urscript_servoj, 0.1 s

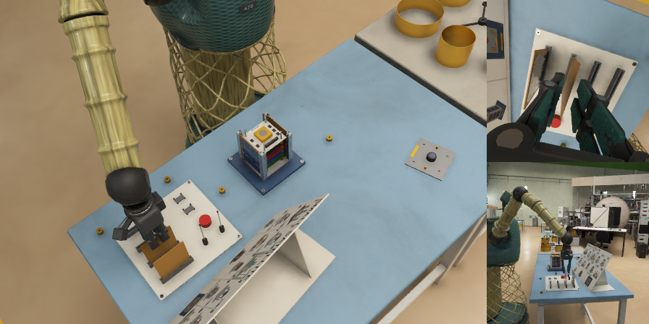R joints 144 25 -14 92 -15 -47 63, 732 -563 1005, 0 0 -100, -98 -18 0, 22. Torso joints 635. Base. Camera 1339 -562 2056, -53 22 -82, 49 87 -8
servoj([2.5102, 0.4346, -0.2477, 1.6115, -0.2559, -0.8146, 1.1038])
rq_move(205)
set_torso([0.635])
set_base([0.000, 0.000, 0.0000])

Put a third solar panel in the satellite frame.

servoj([2.5093, 0.4353, -0.2474, 1.6096, -0.2557, -0.8160, 1.1031])
rq_move(255)
set_base([0.000, 0.000, 0.0002])
